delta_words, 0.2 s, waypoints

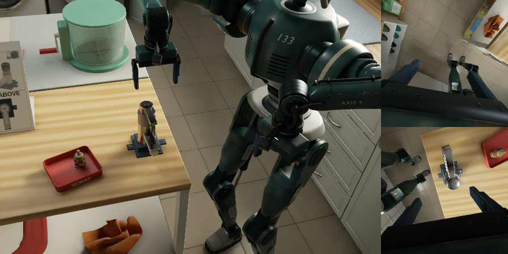R -54 761 1063, 1 100 1, -95 1 -31, 110. L 249 736 706, 0 100 0, -56 0 83, 110. Base. Camera 1023, 4 66 75, 100 -7 0

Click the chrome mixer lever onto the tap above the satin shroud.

done
